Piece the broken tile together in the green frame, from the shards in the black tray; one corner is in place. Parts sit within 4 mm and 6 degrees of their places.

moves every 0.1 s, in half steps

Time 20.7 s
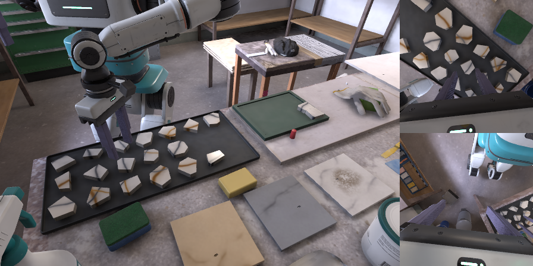C540 R349558420500600500598500480128e288503461 L442613366501600500466501406055e510529400

L403526458499486502500
L426526468499488502500
L449522476499492502500
L471514483499496502500
L487508491497498501500
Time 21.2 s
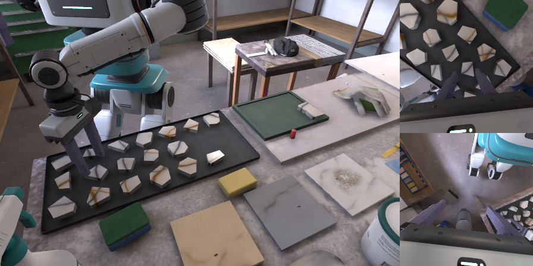C540 R350558420500600500598500480128e288503461 L426618359501600501474501403055e491533391

L495504497
L501502498499500502500
hold
hold
hold
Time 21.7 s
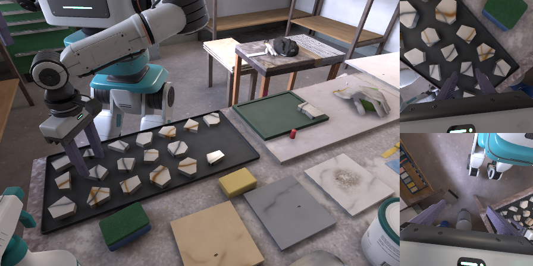C540 R350558420500600500598500480128e288504461 L426619359500600500474500403055e492533391

L500510500
L500518500
L500522500
L500522500502498501500
L501518498
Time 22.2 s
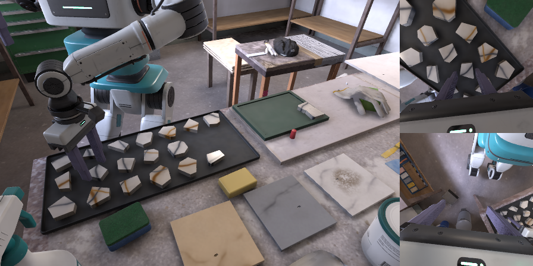C540 R350558420500600500598500480128e288504461 L426624359500600501475501403055e491535391

L501510498
hold
hold
L500500500500500500483
hold
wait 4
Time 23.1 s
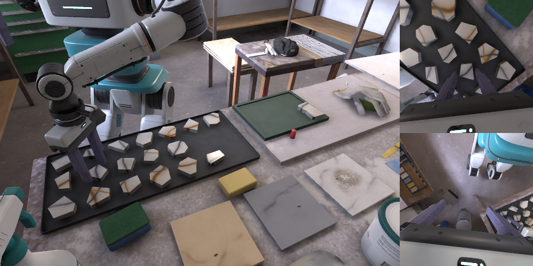C540 R350558420500600500598500480128e288504461 L426624359500600501475501403054e491536391

hold
hold
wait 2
L500478500
L502458501
L509448504498504499500e514468507
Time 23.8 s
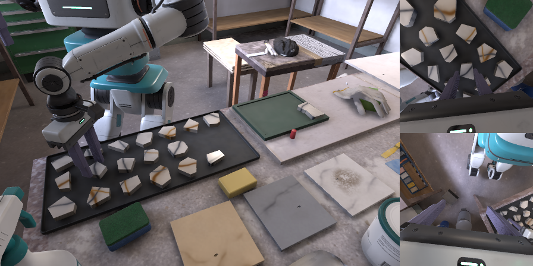C540 R350558420500600500598500480128e288504461 L426621359500600501475500403043e492534391

L522450510500510500500e526468512
L553460518500522500500
L584476529500532500500
L610488537500542500500
L624496541501548498500
